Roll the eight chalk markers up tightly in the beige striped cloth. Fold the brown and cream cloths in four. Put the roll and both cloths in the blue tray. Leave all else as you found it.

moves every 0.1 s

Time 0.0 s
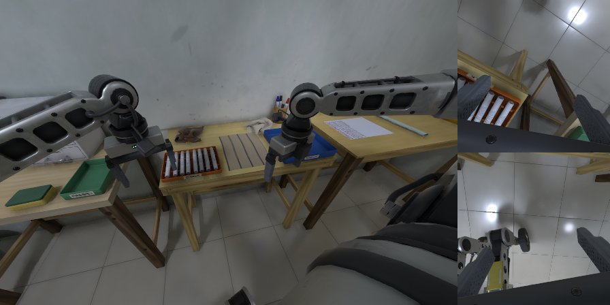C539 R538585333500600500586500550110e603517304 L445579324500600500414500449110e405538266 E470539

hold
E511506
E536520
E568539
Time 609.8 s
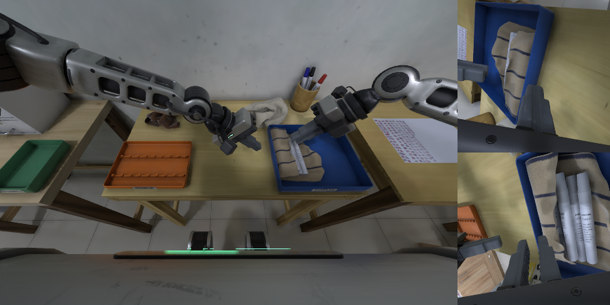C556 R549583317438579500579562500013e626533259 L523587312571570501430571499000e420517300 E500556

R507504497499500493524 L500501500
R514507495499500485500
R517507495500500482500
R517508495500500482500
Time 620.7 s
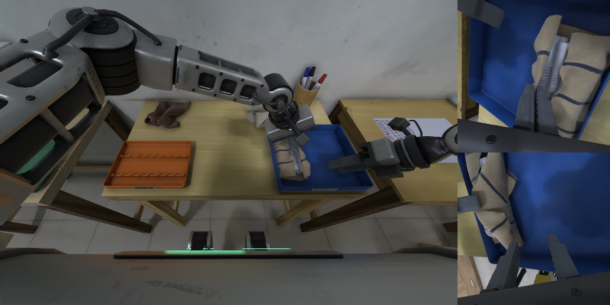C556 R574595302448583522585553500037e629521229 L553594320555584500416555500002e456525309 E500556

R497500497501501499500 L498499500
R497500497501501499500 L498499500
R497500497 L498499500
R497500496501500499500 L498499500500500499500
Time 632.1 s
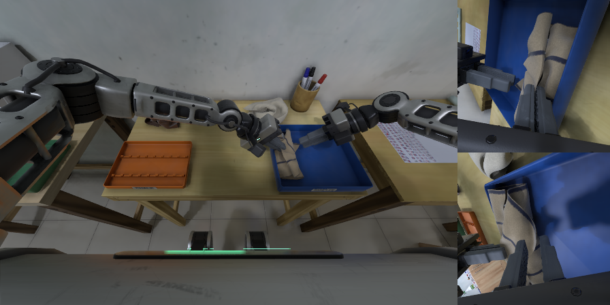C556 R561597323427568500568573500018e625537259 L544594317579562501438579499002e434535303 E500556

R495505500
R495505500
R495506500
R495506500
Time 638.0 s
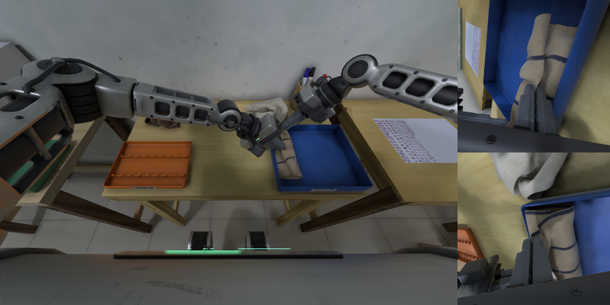C556 R546589334445584500584555500002e616534275 L544594317579561501439579499002e434535303 E500556

R496502503500500498500
R496502503501500498500
R496502503501500498500
R496502503500501498500
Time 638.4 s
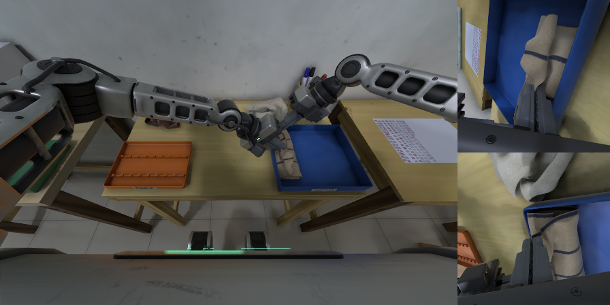C556 R544590335447585500585553501002e615534277 L544594317579562501438579499002e434535303 E500556

R496503503500501498500
R496503503
R496503503501500499500
R497503503501500498500
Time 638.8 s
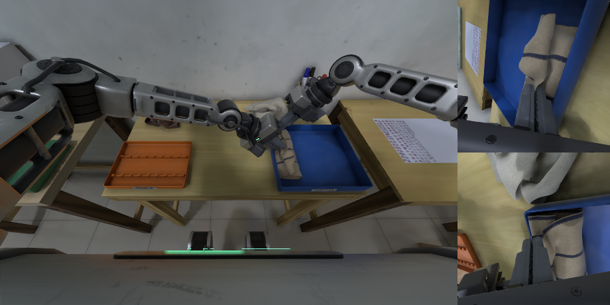C556 R542591335449586499586551500002e613534279 L543594317579562501438579499002e434535303 E500556

R497503503 L500500498
R497503503501500499500
R497504503501501499500
R497504503501501498500
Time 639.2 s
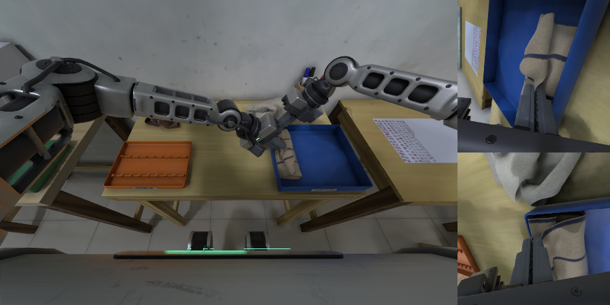C556 R541593336452588499588548500002e612535280 L543594317579562501438579499002e434535303 E500556

R498504503
hold
hold
hold
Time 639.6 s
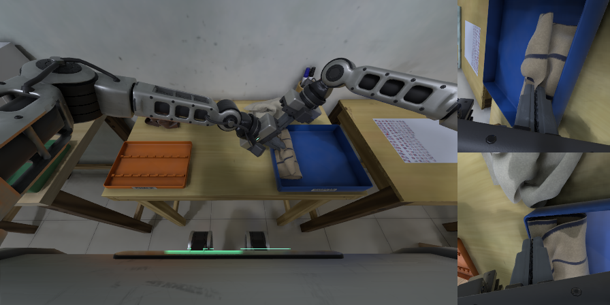C556 R540594336453588499588547500002e611535281 L543594317579562502438579499002e434535303 E500556

hold
hold
hold
hold
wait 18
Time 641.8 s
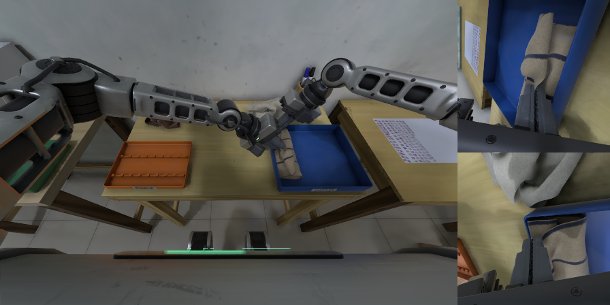C556 R540594336453588499588547500002e611535281 L543594317579562502438579499002e434535303 E500556

R500500501501500504500
R500500500501500508500
R500500500501501510500
R500499500501501510500
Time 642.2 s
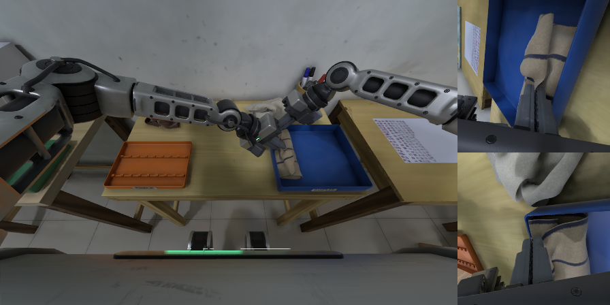C556 R541594336447585499585553500002e613537279 L543594317579562501438579499002e434535303 E500556

R500499500500500509500
R500500500500500509500
R499500499501500509500
R499500499501501508500
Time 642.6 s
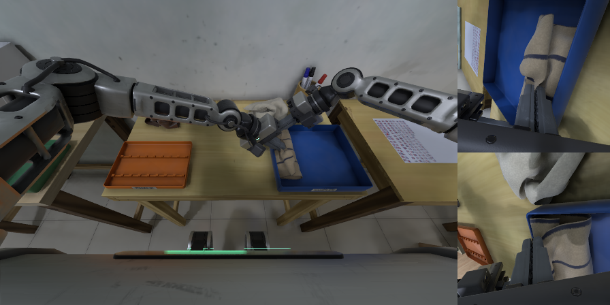C556 R540593335435576499576565500002e615539276 L543594317579562501438579499002e434535303 E500556

R499501499501501506500
R498501500501500506500
R497501499500500506500
R496501499500500507500
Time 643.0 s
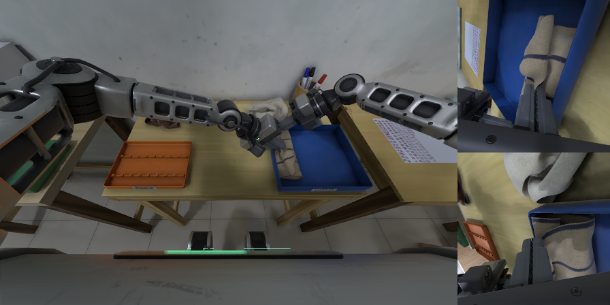C556 R540594335429570500570571500002e615541274 L543594317579562501438579499002e434535303 E500556

R495502499500500507500
R496502499500501506500
R497501500
hold
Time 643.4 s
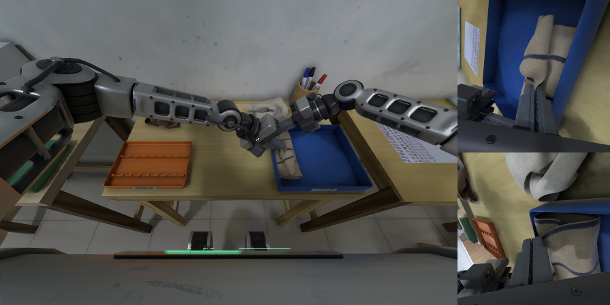C556 R538594334424565500565576500002e615543273 L543594317579562501438579499002e434535303 E500556

R498500500501500501500
hold
hold
hold
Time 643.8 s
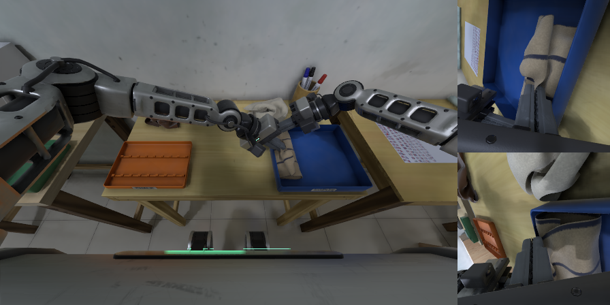C556 R538594334424565500565576500002e615544273 L543594317579562501438579499002e434535303 E500556

hold
hold
hold
hold
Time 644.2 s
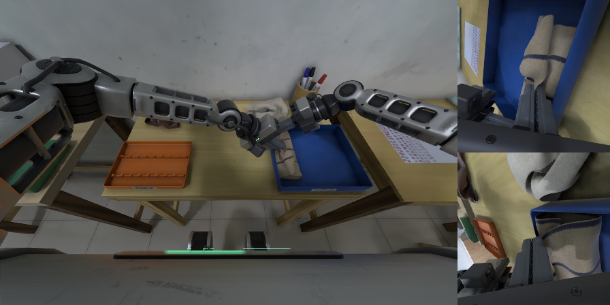C556 R538594334424565500565576500002e615544273 L543594317579562501438579499002e434535303 E500556

hold
hold
hold
hold
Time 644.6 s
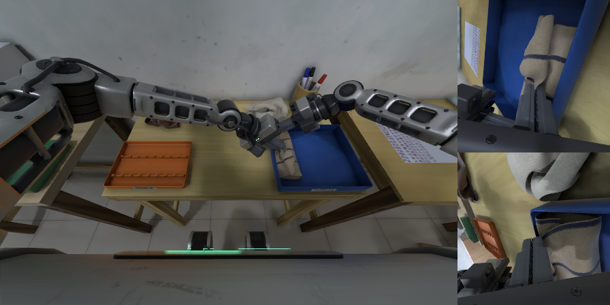C556 R538594334424565500565576500002e615544273 L543594317579562501438579499002e434535303 E500556

hold
hold
hold
hold
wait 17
